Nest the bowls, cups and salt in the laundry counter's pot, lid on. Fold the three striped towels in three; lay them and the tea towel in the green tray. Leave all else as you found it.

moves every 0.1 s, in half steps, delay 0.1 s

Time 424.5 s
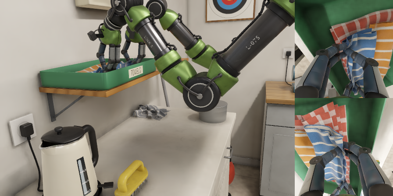C515 R487530499482598509591520463000t500489643i512500645m488500646e578535493 L467529460482598509430481569000t500512643i512499645m488502645e542543422

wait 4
R506498501 L506496501
hold
hold
R504498502
hold
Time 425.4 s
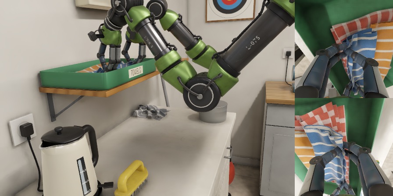C515 R487530499482598508591520463000t500489643i512500645m488500646e579535493 L467529460483598508430482569000t500512643i512499645m488502645e542543422

hold
R504494502 L503496500
R504490502501500502500 L503492500501500502500
R504484502502500503500 L503486500502500503500
R504480502502500506500 L503480500502500506500
R504480502505500509500 L506478501503500508500
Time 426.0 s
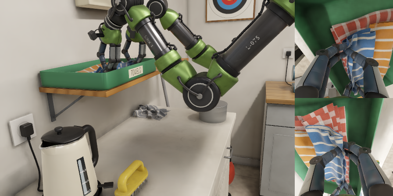C515 R487528500481598509591521463000t500489643i512500645m488500646e578535493 L467528460482598509430480568000t500512643i512499645m488502645e542543422

R506480501504500512500 L507478499504500512500
R507480499506500513500 L509480498506500513500
R512480499507500515500 L510480497507500515500
R510480497508500517500 L510482497508500517500
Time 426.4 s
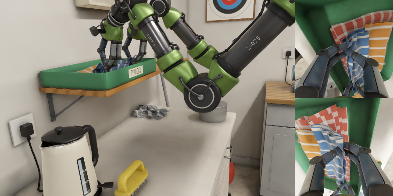C515 R487525499475596512589528464000t500489643i512500645m488500646e580536492 L468525460475596512431474568000t500512643i512499645m488502645e543544422

R510482497508500517500 L510482497508500517500
R509486498507500515500 L509486498507500515500
R509488498506500511500 L506488498506500511500
L504492499
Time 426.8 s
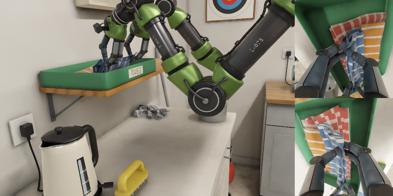C515 R488523499468593515587536465000t500489643i512500645m488500646e582538491 L469523460469594516434466567000t500512643i512499645m488502645e545546421

hold
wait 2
Rt500522488i500483490m500480489 Lt500478488
Rt500515492i500491494m500489493 L506496501t500485493i500509494m500509494
R504496502t500501499i500508500m500507499 Lt500499500i500493500m500491500
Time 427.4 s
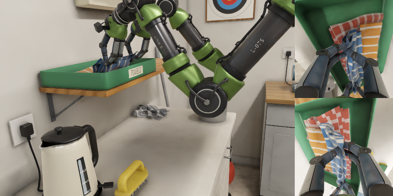C515 R488523499466593517586537465000t500489643i512500645m488500646e583539491 L469522460467593517434464566000t500512643i512499645m488502645e546547420

Rt500491502i500520502m500519501 Lt500509502i500482501m500485501
Rt500488503i500521502m500521501 Lt500512503i500480502m500477502
Rt500488504i500518502m500518502 Li500483502m500481502
Rt500494502i500508501m500508501 Lt500505501i500492501m500489501
